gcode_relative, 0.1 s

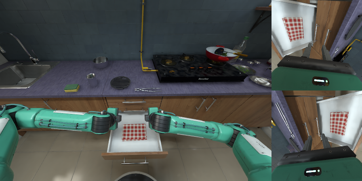R 491 -85 819, 66 11 -74, -74 -5 -67, 34. L 488 108 820, 66 -19 -72, 73 -3 68, 37. Base. Head 0 42. Camera 138 0 1352, 74 0 -67, 0 -100 0

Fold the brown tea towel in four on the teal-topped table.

T1 G91 G1 X0.3 Y0.0 Z9.5
T2 G91 G1 X-0.1 Y-0.2 Z9.5
